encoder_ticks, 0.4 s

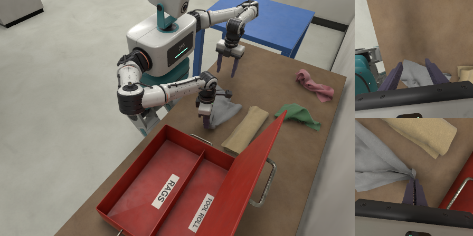R joints 116 44 -110 118 102 -77 48, 411 -165 46, 8 4 -100, 36 -93 -1, 3. L joints 101 47 -80 129 108 -99 -1, 321 162 95, 0 0 -100, 100 8 0, 70. Torso joints 287. Base. Camera 704 -803 904, -38 53 -76, 81 59 1
3367,2551,794,3386,3209,1175,2598,3,3199,2580,1142,3514,3271,917,2032,70,287,0,0,2048

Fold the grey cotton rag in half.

3376,2534,776,3369,3220,1173,2692,39,3203,2611,1139,3560,3277,926,2136,70,287,0,0,2048
